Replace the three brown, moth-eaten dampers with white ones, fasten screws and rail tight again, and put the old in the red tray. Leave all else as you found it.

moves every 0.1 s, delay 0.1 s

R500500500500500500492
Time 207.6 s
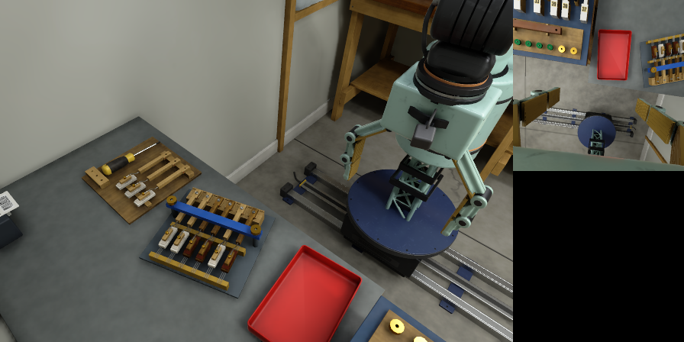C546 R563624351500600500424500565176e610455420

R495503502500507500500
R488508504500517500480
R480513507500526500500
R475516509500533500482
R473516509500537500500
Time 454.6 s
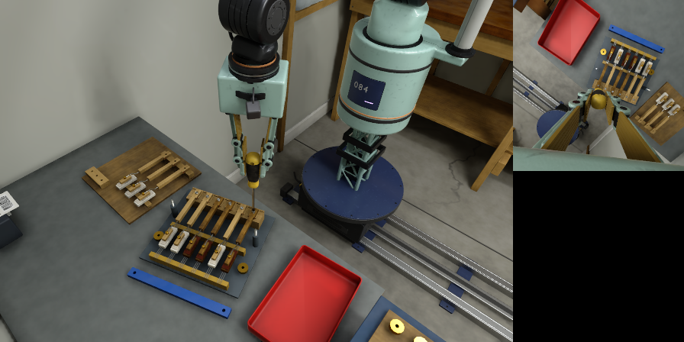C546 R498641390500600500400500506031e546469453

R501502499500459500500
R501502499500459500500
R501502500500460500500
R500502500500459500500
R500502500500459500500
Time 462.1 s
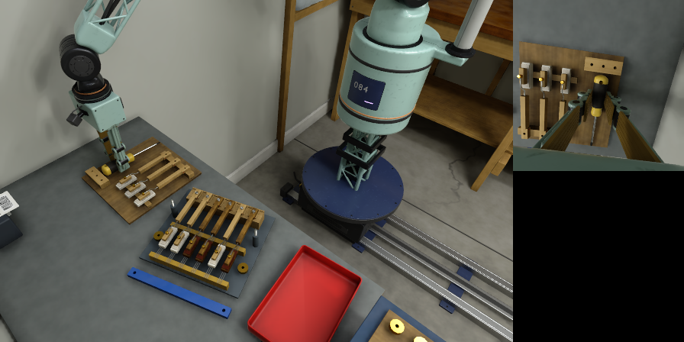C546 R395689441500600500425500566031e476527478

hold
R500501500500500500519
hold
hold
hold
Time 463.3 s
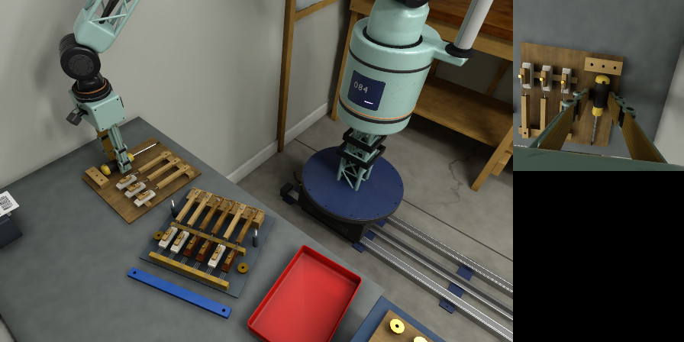C546 R395687441500600500425500566050e477527478

R503464498500497500493
R516465491500495500500
R531472484500494499497
R543485478501495499500
R548495475501495499496
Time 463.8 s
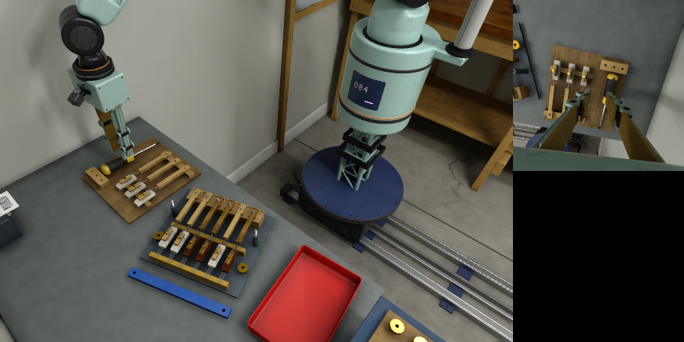C546 R405671437499600499420500561040e485511478

R551500473501495499500
R550500474500495498497
R551500474500494498500
R550500474500494498496
R550500474500495498500
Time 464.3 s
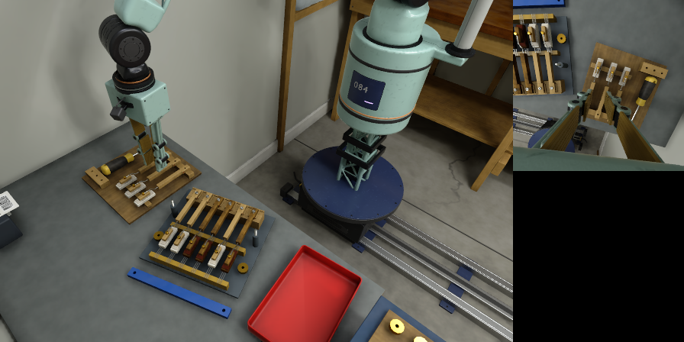C546 R433670423498600500415499552030e499499467

R549500474500495498496
R549500474500495498500
R550500474500495498497
R550500474500495498500
R547501475500495498500
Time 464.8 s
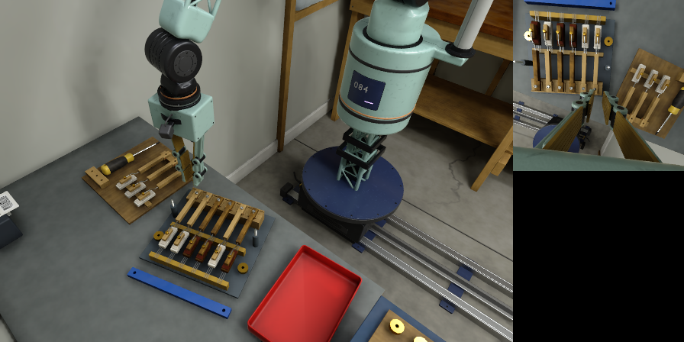C546 R460670408499600500410499544022e514492456

R538507480500495498500
R526513487499496499500
R512516494
R503514498
R499509500500500498500
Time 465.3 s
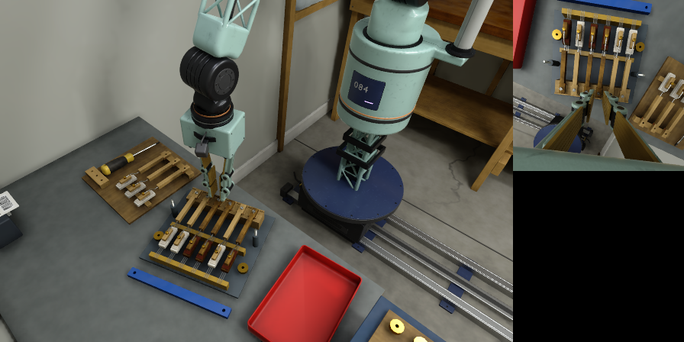C546 R476675401499600500407499538022e522491447

hold
hold
hold
hold
hold
R500505500
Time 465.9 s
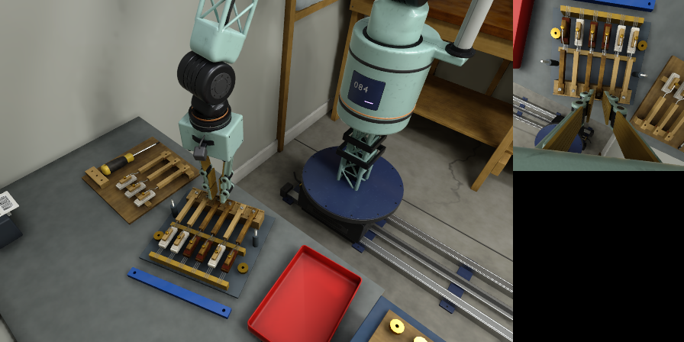C546 R475677401500600500407500538022e521493447

R500509499
R500508499
hold
hold
hold
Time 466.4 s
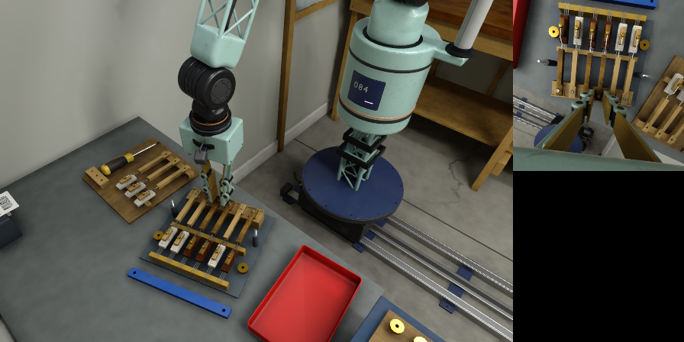C546 R475680401500600500407500538022e520495446

R500500500500500500478
hold
hold
hold
hold
hold
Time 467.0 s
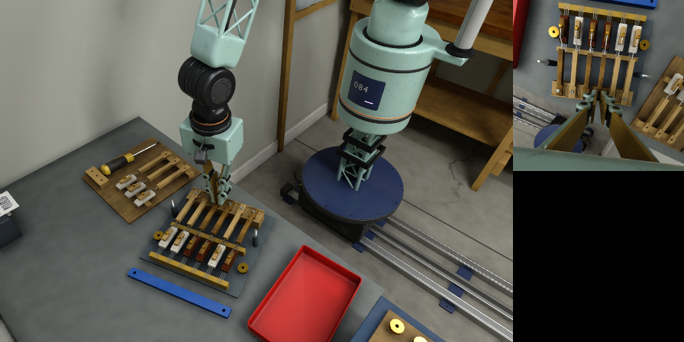C546 R475679401500600500407500538008e520495446

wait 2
R500498500
R500497500
hold
R500499500
hold
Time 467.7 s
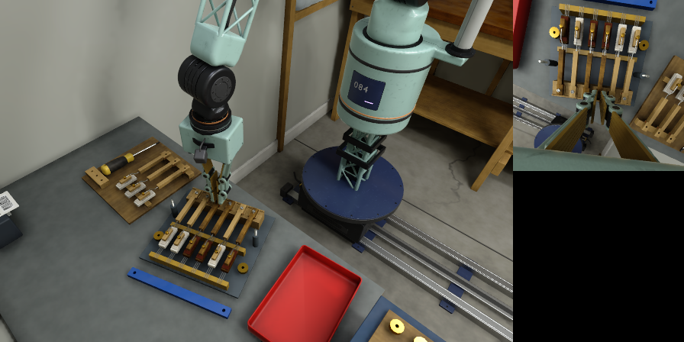C546 R475679401500600500407500538007e520495446

hold
R500493500
R500485500
R497477501500501500500
R491475502500502500500
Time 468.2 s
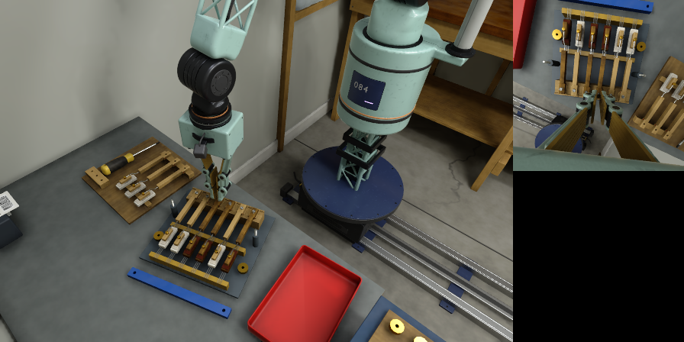C546 R475674401500600500407500538007e521492447

R475478507500504499500
R458484511500505499500
R447494515500506499500
R443500515500506500500
R442501515500505502500
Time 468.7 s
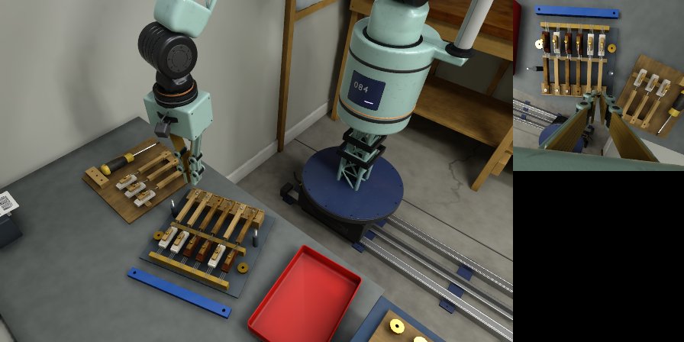C546 R459665405502600500411501545007e515491455

R443502516500505502500
R443501516500505502500
R442502516500505503500
R442501515500505503500
R442501515500506503500
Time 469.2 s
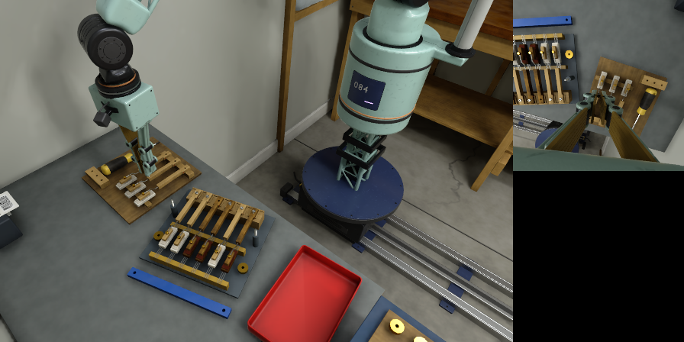C546 R425665414502600500416502554007e499503463

R443502516500506502500
R443503516500505502500
R445508515500505502500
R450516513500506502500
R468526508499505503500
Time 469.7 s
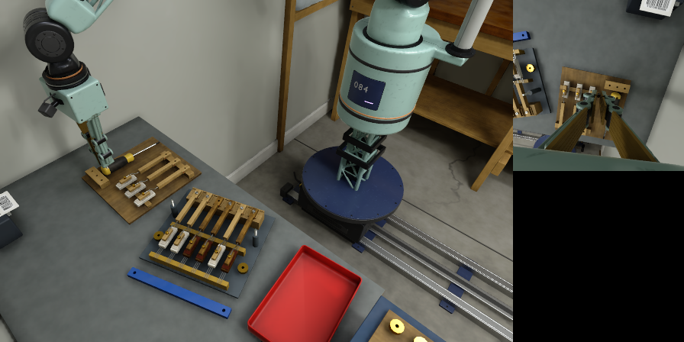C546 R394667422503600500422502563007e484521469

R485531504499504503500
R496527501
R500518500
R501508500
R500502500500500501500
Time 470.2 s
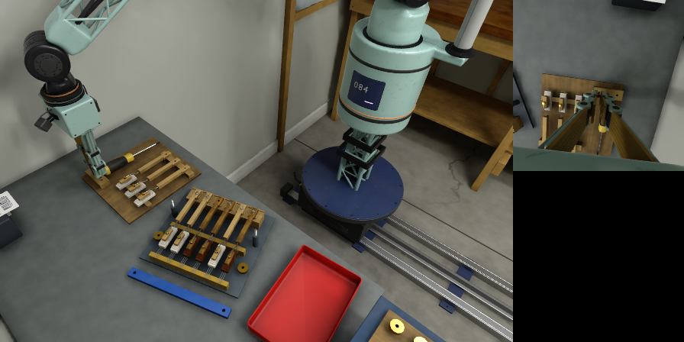C546 R388680423500600500425501566007e477534470

hold
hold
hold
R500502499
R500505499501500500500
R499506500
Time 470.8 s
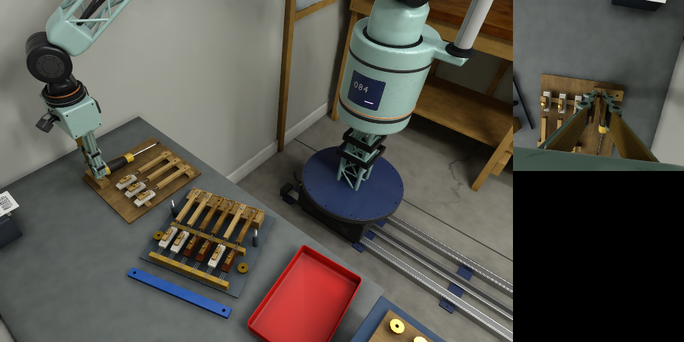C546 R388680423500600500425500566007e477534470

R499504500
hold
R501501500
hold
hold
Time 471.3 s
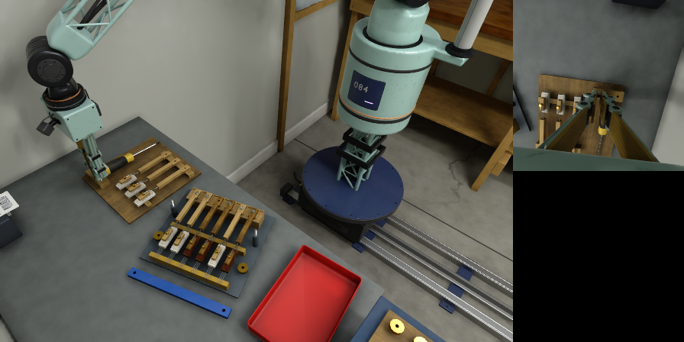C546 R388682423500600500425500566007e477535469

R500503500
R500507500
R500509500
R500508500
hold
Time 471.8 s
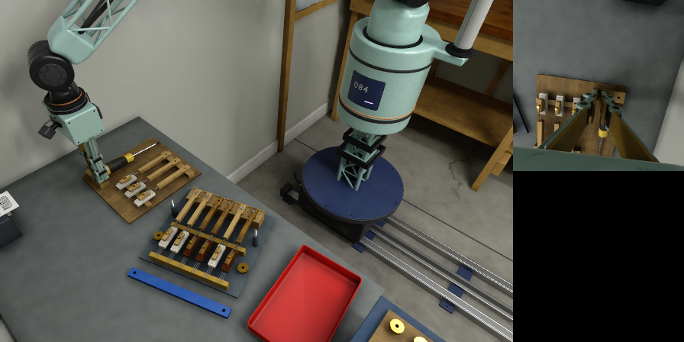C546 R388684423500600501425500566007e477537469

R500502500
hold
R500500500
R500500500500500500512
hold
R500500500
hold
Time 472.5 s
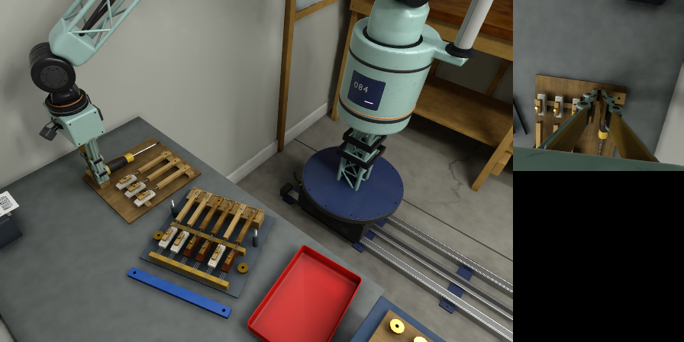C546 R388685423500600500425500566007e476538469

hold
hold
hold
hold
R500491500
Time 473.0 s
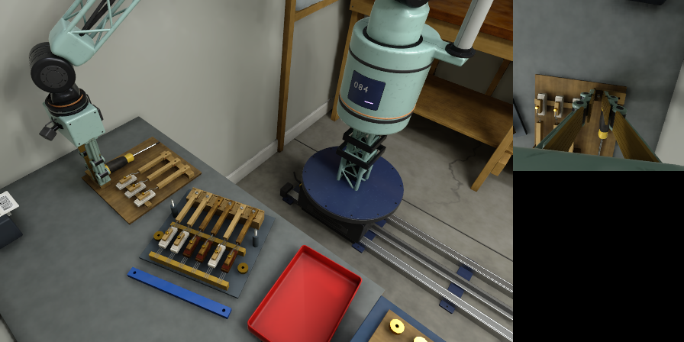C546 R388685423500600500425500566020e476538469

R501480499
R506468497500498500500
R513465493500496499500
R530474484500495499500
R545488476500494499500
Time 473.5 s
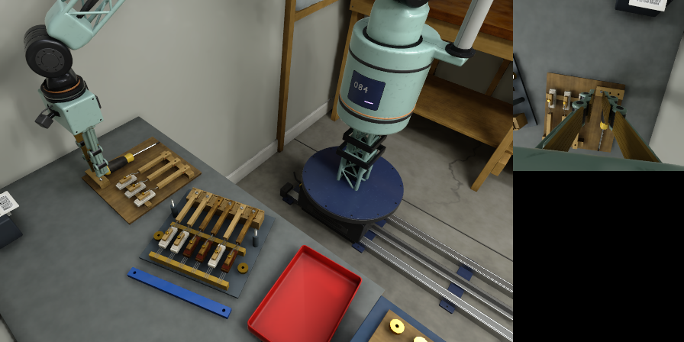C546 R391673422500600500423500564020e480528469

R553497472501494500500
R553498472501494499503
R554499472501494499500
R553500472500494498500
R554500472500494498500
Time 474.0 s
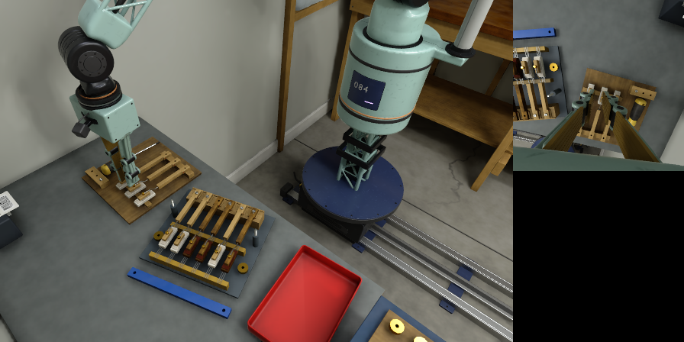C546 R418670407498600500417499555023e495512459

R553500472500495498500
R554500472500495498500
R553499472500494498500
R553500472500494498500
R551501473500495498500
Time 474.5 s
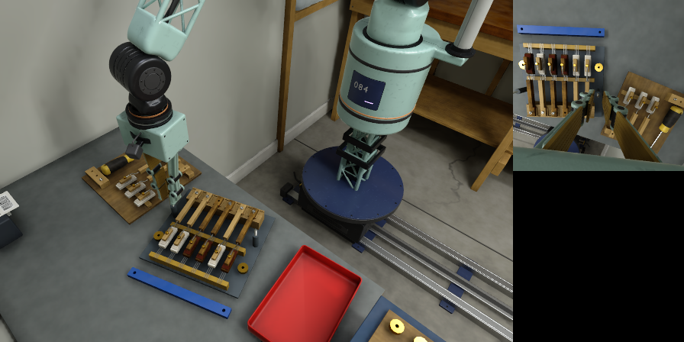C546 R448670392499600500411499546023e511502448

R542507478500495499500
R530514484500495498500
R515517492
R504515497
R499509500
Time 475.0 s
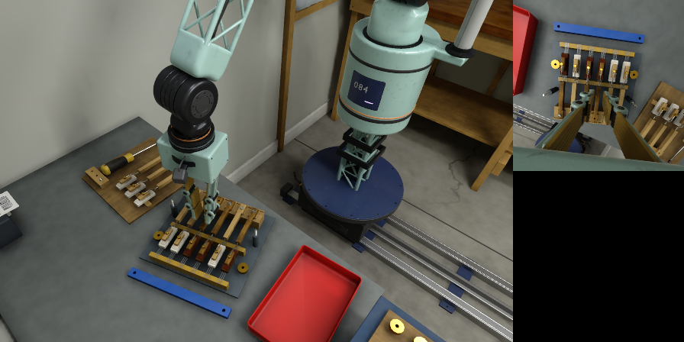C546 R468675382499600501408499538023e521501439

hold
hold
hold
R500505501500499500500
R500508501
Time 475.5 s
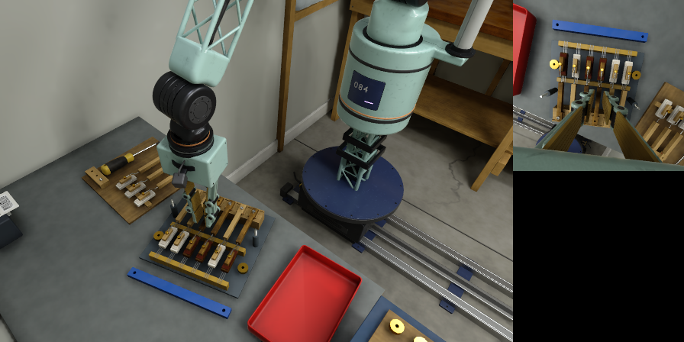C546 R468677382500600500408500538023e520503439

R500510500
R500508500
R500505500
hold
hold
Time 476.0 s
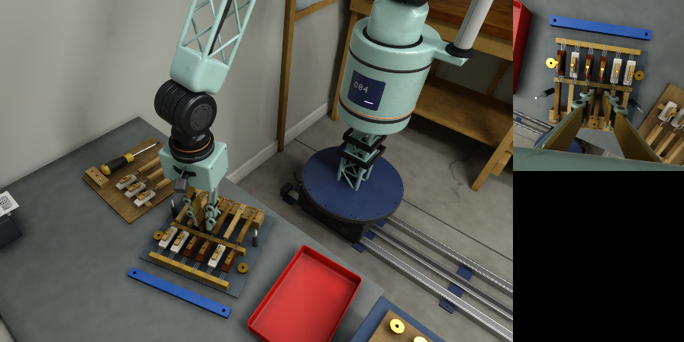C546 R468681382500600500407500537023e519506437

R500500500500500501477
hold
R500500500500500500500
hold
hold
